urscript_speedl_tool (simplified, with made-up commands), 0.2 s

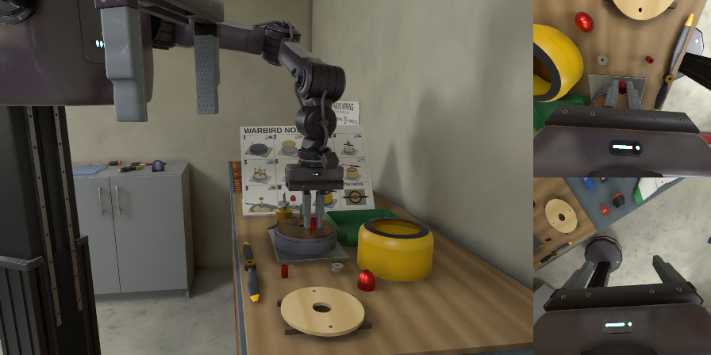R -77 5 323, 0 100 0, -30 0 -95, 110. L 95 257 740, -1 100 0, -99 -1 -11, 13. Base. Camera 374, 0 21 98, 100 1 0

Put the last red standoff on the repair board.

right: speedl(in_tool([-0.002, 0.002, 0.000, 0.00, 0.00, 0.00]), a=5)
right: rq_move(0)
left: speedl(in_tool([0.138, 0.029, 0.172, 0.00, 0.00, 0.00]), a=5)
left: rq_move(255)
set_base([0.000, 0.000, 0.00])
